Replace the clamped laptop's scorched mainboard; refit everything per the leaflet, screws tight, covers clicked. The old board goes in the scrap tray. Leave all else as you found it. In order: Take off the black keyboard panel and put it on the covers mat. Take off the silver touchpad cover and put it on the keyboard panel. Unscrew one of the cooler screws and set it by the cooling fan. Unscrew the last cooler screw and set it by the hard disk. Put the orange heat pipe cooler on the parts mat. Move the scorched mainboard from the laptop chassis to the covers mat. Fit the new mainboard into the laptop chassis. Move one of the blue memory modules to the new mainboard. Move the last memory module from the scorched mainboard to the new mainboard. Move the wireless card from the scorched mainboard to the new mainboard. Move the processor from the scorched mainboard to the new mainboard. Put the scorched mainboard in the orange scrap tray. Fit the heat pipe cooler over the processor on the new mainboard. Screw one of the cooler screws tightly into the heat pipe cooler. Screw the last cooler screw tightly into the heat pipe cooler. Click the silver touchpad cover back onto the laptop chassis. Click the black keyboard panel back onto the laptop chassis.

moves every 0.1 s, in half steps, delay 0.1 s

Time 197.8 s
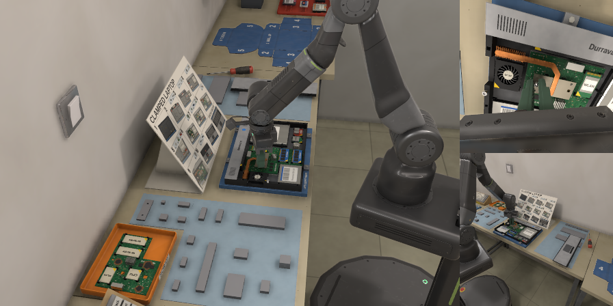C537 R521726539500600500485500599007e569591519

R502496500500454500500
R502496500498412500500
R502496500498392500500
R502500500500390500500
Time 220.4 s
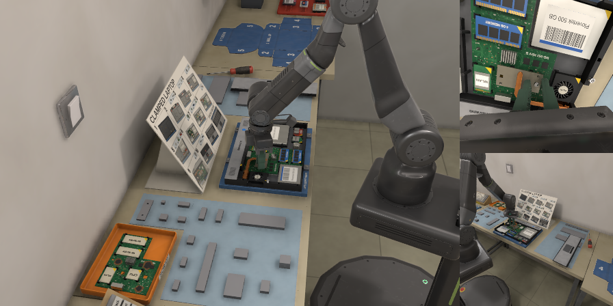C537 R521726539500600500525500403017e569591519

hold
hold
R504500500500502500483
hold
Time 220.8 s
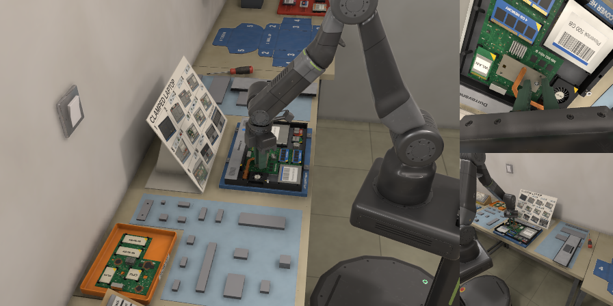C537 R520726539500600500542500409017e569591519

R502498500
hold
hold
hold
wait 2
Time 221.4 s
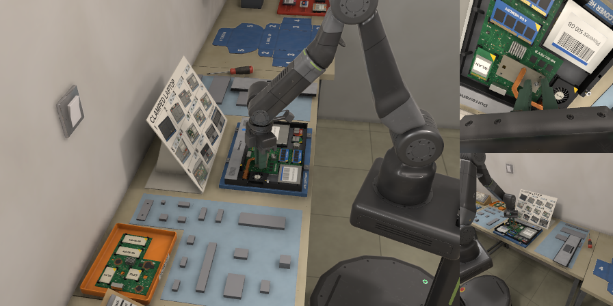C537 R521726539500600500542500409008e569591519

hold
hold
R502500500500524502500
R502500500500566502500
R502500500500596500500
